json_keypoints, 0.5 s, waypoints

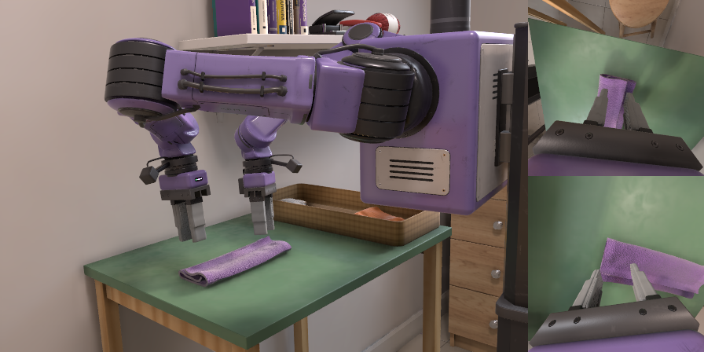R 468 -36 837, -13 9 -99, -36 92 13, 50. L 487 171 875, -15 2 -99, 98 -10 -15, 30. Base. Camera -240 883 1185, 59 -78 -20, -80 -60 -5
{"right": {"points": [482.9, -46.4, 955.7, 480.4, -68.2, 832.6, 454.9, -3.1, 841.8]}, "left": {"points": [504.1, 168.7, 993.6, 511.3, 168.4, 871.2, 462.0, 173.6, 878.6]}, "base": [0.0, 0.0, 0.000]}

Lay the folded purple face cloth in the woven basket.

{"right": {"points": [456.5, -26.6, 959.9, 452.3, -62.1, 840.1, 458.9, 8.0, 839.8]}, "left": {"points": [472.7, 172.6, 1026.2, 496.9, 170.1, 906.0, 447.0, 175.3, 906.4]}}
